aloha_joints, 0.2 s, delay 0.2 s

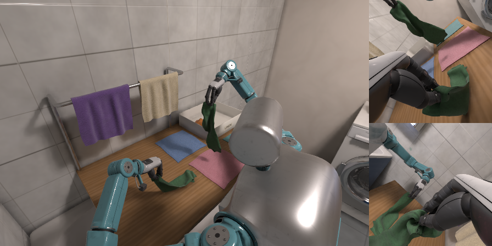R joints 107 52 -44 72 132 -103 -44, 494 -275 366, 0 38 -93, 1 93 38, 0, tips 15 35 125, 21 50 126, 3 51 127. L joints 82 48 -57 106 109 -63 -34, 502 99 146, 3 -29 -96, -9 95 -29, 0, tips 15 -35 125, 22 -50 126, 4 -48 125. Torso joints 185. Base. Camera 30 456 762, 57 -64 -51, -75 -66 -1
[1.437, 0.834, -0.995, 1.847, 1.897, -1.107, -0.599, 0.00, 0.015, -0.035, 0.125, 0.022, -0.050, 0.126, 0.004, -0.048, 0.125, 1.870, 0.906, -0.773, 1.256, 2.301, -1.794, -0.763, 0.00, 0.015, 0.035, 0.125, 0.021, 0.050, 0.126, 0.003, 0.051, 0.127, 0.185, 0.000, 0.000, 0.000]

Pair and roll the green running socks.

[1.335, 0.942, -0.977, 1.902, 1.900, -1.051, -0.659, 0.00, 0.016, -0.048, 0.121, 0.021, -0.042, 0.123, 0.005, -0.045, 0.124, 1.871, 0.906, -0.774, 1.256, 2.301, -1.795, -0.763, 0.00, 0.016, 0.049, 0.121, 0.020, 0.041, 0.122, 0.004, 0.045, 0.123, 0.185, 0.000, 0.000, 0.000]
